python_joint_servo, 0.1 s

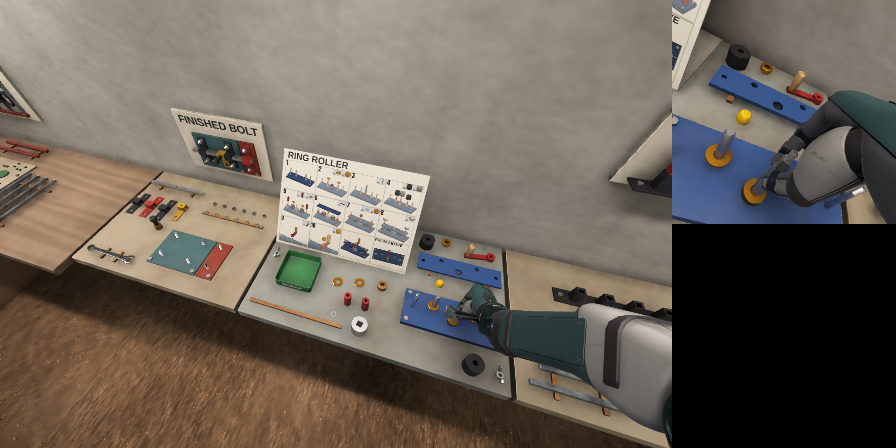R joints -49 30 124 -14 19, 381 408 82, -10 18 -98, 83 56 2, 0, tips 15 36 124, 16 57 125, 7 45 63. Torso joints 625. Base. Head 66 49. Camera -28 244 773, 27 60 -76, 91 -41 0
arm.servo_j([-0.855, 0.525, 2.165, -0.241, 0.332])
arm.gripper.move(0.000)
arm.move_thumb(0.015, 0.036, 0.124)
arm.move_index(0.016, 0.057, 0.125)
arm.move_middle(0.007, 0.045, 0.063)
torso.move(0.625)
base.move(0.000, 0.000, 0.000)
head.move(1.150, 0.856)

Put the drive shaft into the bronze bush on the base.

arm.servo_j([-0.855, 0.543, 2.165, -0.260, 0.332])
arm.move_thumb(0.016, 0.048, 0.120)
arm.move_index(0.018, 0.046, 0.121)
head.move(1.148, 0.856)
